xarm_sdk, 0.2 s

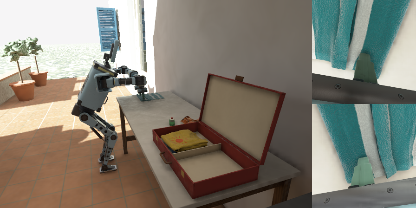R 501 -63 824, 12 -1 -99, 99 -3 12, 0. L 506 115 824, 11 -1 -99, -99 3 -11, 0. Base. Camera -73 -2227 1480, 30 90 -31, 94 -33 -3
right.set_servo_cartesian([500.7, -63.4, 823.9, 173.0, 0.3, 88.4])
right.set_gripper_position(0)
left.set_servo_cartesian([506.3, 115.1, 824.5, -173.6, -0.1, -92.0])
left.set_gripper_position(0)
base.move(0.0, 0.0, 0.0)

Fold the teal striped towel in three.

right.set_servo_cartesian([500.7, -63.5, 822.2, 173.1, 0.3, 88.4])
left.set_servo_cartesian([506.3, 115.0, 822.5, -173.6, -0.1, -92.0])
left.set_gripper_position(1)
base.move(-0.1, 0.0, 0.0)
